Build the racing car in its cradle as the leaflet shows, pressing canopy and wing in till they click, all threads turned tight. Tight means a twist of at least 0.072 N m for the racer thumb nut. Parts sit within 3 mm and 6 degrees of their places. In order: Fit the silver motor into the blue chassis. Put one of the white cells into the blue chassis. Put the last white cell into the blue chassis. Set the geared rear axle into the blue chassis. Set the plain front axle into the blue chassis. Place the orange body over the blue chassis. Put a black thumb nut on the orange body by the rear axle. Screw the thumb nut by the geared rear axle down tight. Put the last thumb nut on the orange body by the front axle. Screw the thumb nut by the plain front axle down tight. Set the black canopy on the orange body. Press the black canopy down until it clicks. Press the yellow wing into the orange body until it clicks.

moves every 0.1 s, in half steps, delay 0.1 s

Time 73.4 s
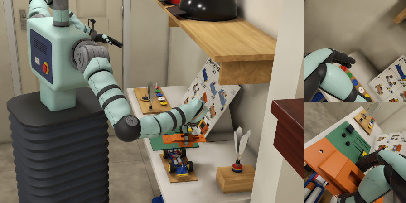C525 R540709614501600500485500599051t513509605i518572605m503572605e486663551 L459661774580526445454467417081t513510603i518411604m503411605e364590769

R489500490500440500500
R493502490500440500500
R493504490498440501500
R493502490498440501500
R493502490500442500500e532496525
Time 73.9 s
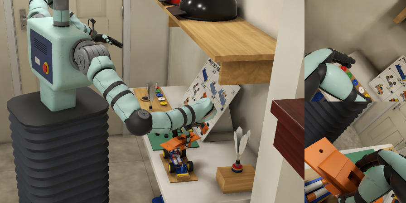C525 R537710612500600500434500575051t513509605i518572605m503572605e496659555 L460661774580526445455467417081t513510603i518411604m503411605e364590769

R494502492500442500500e527498525
R494502492500442500500e529494524
R493502490498442501500e526492523
R493502490498442501500t503521497
R494502492500444500500
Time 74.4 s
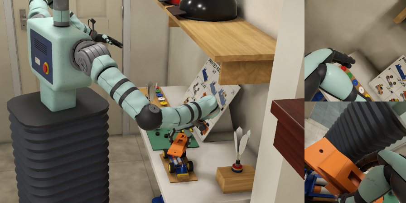C525 R536711609500600500404500527051t513509605i518572605m503572605e503657561 L460661774580526445455466417081t513510603i518411604m503411605e364591769

R494504492500448500500
R495506494500458500500e518484509
R496506495500472500500e516480506
R496504497500484500500
R496504497500492500500
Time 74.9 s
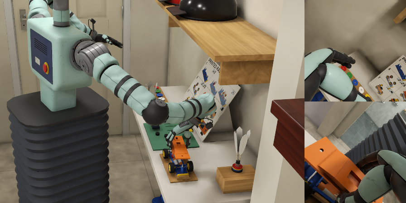C525 R534713607499600500401499485051t514509605i518571605m503572605e508654565 L460661774580526445455466417081t513510603i518411604m503411605e364590769

R497504499t500522497
hold
hold
hold
R498508501499500498500
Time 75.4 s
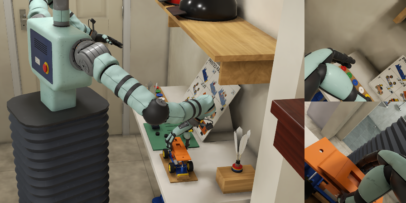C525 R534715607499600500402499481051t513509605i518571605m503572605e508654565 L460661774580526445454467417081t513510603i518411604m503411605e364590769

R498520501501500497500
R497522499501498497500
R497518499
R497516499
R499512498
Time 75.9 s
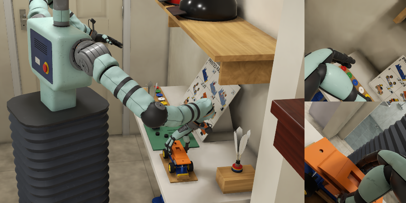C525 R534720607501600500402501480051t513508605i518571605m503572605e507658566 L460661774580526445454467417081t513510603i518411604m503411605e364590769

R499510498
R498510501
R498510501
R499508498501500497500
R499504498
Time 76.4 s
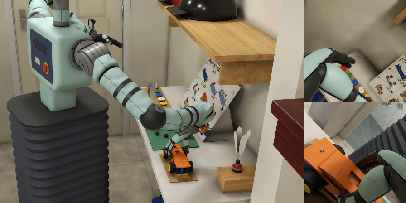C525 R534724607501600500402501480051t513508605i518571605m503572605e506661568 L460661774580526445454467417081t513510603i518411604m503411605e364590769

R498500501
hold
hold
R497500499t501517498i500489499m500495499
Rt500506500i500496500m500498500
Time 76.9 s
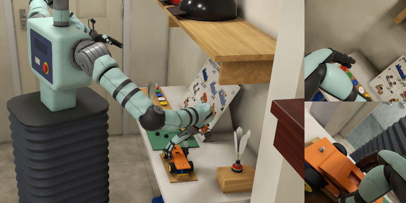C525 R534725607502600500402502480051t513508605i518571605m503572605e505662568 L460661774580526445454467417081t513510603i518411604m503411605e364590769

Rt500499500i500501500m500501500
Rt500499500i500501500m500501500
R499496498t500499500i500502500m500502500
R499490498t500498500i500502500m500503500
R500476500t500494500i500506500m500506500
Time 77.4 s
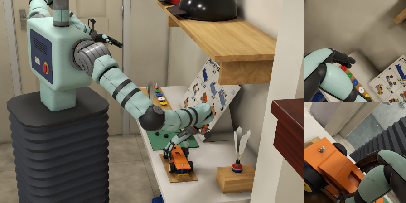C525 R534725607502600500402502480055t513506605i518573605m503574605e505662568 L460661774580526445454467418081t513510603i518411604m503411605e364590769

R497460504500504500500m500504500
R493456514500518500500i500503500
R489460529501532502500
R487476542501544502500
R485492549501552502500
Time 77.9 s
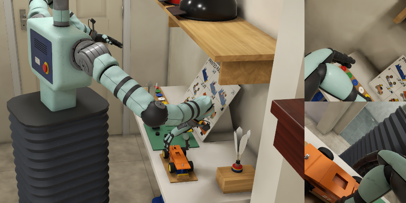C525 R533716611502600500400502493066t513500605i518579605m503578605e507656565 L459661774580526445454467417081t513510603i518411604m503411605e364590769

R485500552503556501500
R485502552502558499500
R483502552502558499500
R483502552503558501500
R483502552503556501500e475532499
